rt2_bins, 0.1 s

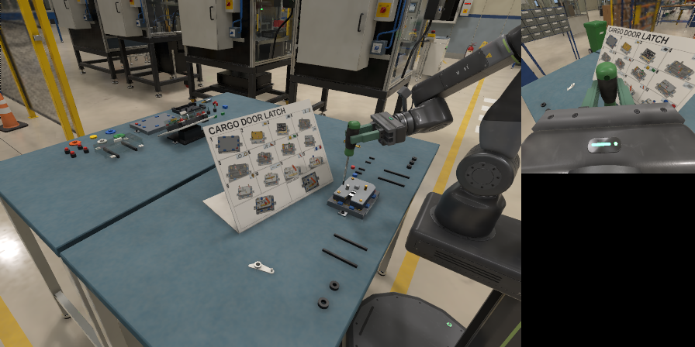R 379 148 237, 72 65 -24, 68 -74 1, 32. Base. Camera 141 887 553, 51 -69 -52, -80 -60 2

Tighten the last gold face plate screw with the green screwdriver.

0 125 128 128 128 130 152 255 128 128 128
